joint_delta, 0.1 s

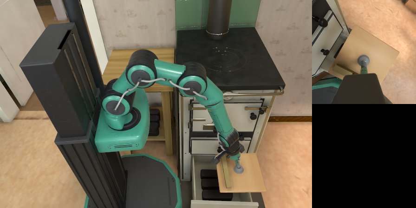R joints 7 40 53 65 51 4 -86, 547 -44 496, 32 2 -95, 46 -88 14, 0. Torso joints 518. Camera 213 -630 1493, -3 74 -68, 100 -3 -8

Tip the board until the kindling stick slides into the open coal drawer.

R501491514494512499487500 T499
